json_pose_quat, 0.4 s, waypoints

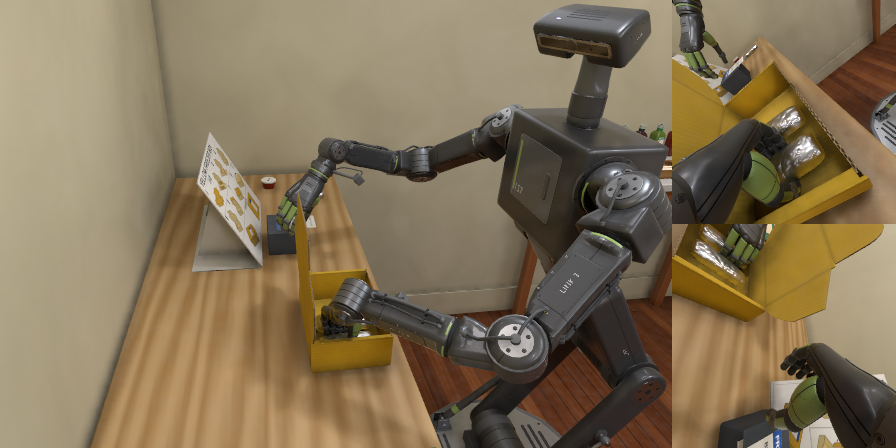R 573 -310 928, 28 -19 -94, 56 83 0, 61, tips 15 9 124, 21 85 125, 4 85 125, -13 85 121, -27 87 109. L 492 48 818, 0 -1 -100, -2 100 -1, 43, tips 15 -14 124, 21 -73 125, 4 -72 125, -13 -73 121, -27 -69 109. Base. Camera 658 888 1565, -14 -87 -47, -99 14 2
{"right": {"position": [0.573, -0.310, 0.928], "rotation": [0.165, 0.289, 0.942, -0.049], "gripper": 0.061, "thumb": [0.015, 0.009, 0.124], "index": [0.021, 0.085, 0.125], "middle": [0.004, 0.085, 0.125], "ring": [-0.013, 0.085, 0.121], "little": [-0.027, 0.087, 0.109]}, "left": {"position": [0.492, 0.048, 0.818], "rotation": [0.001, -0.009, 1.000, -0.003], "gripper": 0.043, "thumb": [0.015, -0.014, 0.124], "index": [0.021, -0.073, 0.125], "middle": [0.004, -0.072, 0.125], "ring": [-0.013, -0.073, 0.121], "little": [-0.027, -0.069, 0.109]}, "base": [0.000, 0.000, 0.000]}

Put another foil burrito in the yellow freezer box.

{"right": {"gripper": 0.084, "thumb": [0.015, -0.003, 0.124], "index": [0.021, 0.097, 0.125], "middle": [0.004, 0.097, 0.125], "ring": [-0.013, 0.097, 0.121], "little": [-0.027, 0.095, 0.107]}, "left": {"position": [0.492, 0.049, 0.816], "gripper": 0.041, "thumb": [0.015, -0.015, 0.124]}}
